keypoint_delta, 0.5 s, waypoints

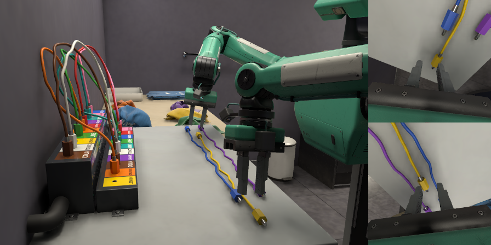R 46 270 1124, -13 97 22, -99 -13 2, 29. L 132 270 573, -7 97 -24, 93 15 34, 29. Base. Camera 335, 0 23 97, 100 0 0

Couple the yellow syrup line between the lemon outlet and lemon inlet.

R504541484514473569514486552 L500540521535473438529487455 B500500500
